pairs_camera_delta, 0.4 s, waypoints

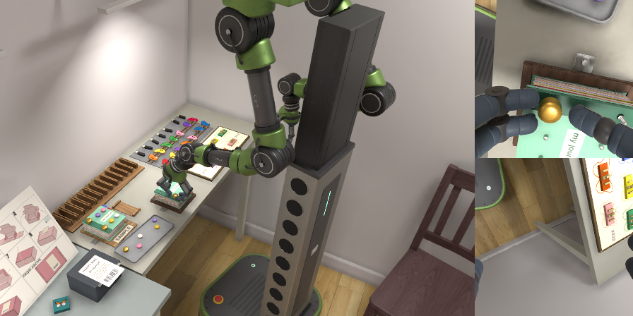R 162 -107 1843, -39 56 73, -68 -71 18, 126, tips 0 -75 146, 12 74 147, -12 74 147. L -237 146 1672, -8 80 59, -94 -25 21, 23, tips 0 21 129, 12 -20 131, -12 -20 130. Base. Camera 1179, 8 -80 -59

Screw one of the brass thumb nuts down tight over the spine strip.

R: position x=+0 y=+0 z=+0 index index_x=+0 index_y=+0 index_z=+0 middle middle_x=+0 middle_y=+0 middle_z=+0 | L: position x=+2 y=+0 z=+0 rotation rx=+1.2 ry=-13.2 rz=-10.0 grip=+1 thumb thumb_x=+0 thumb_y=+0 thumb_z=+0 index index_x=+0 index_y=+0 index_z=+0 middle middle_x=+0 middle_y=-1 middle_z=+1 | base forward=+0 left=+0 turn_left=+0.0
